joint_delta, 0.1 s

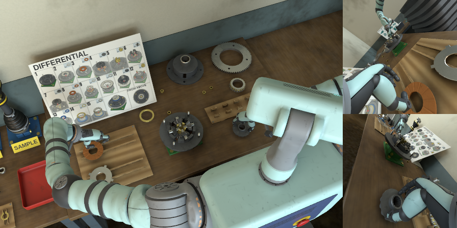R joints 50 70 -89 125 29 -40 66, 346 -181 27, 1 -1 -100, 71 70 0, 30, tips 13 10 105, 13 69 106, 6 37 62. L joints 44 58 -51 56 147 -88 -76, 475 365 40, 0 -9 -100, 0 100 -9, 18, tips 14 -18 91, 14 -61 92, 5 -36 62. Torso joints 301. Base. Camera -156 301 1180, 49 -18 -85, -37 -93 -1

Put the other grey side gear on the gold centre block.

R500500500500500500500495t500505500i500495500m500500499 L500500500500500500500501t500500500i500500500m500500500 B500500500
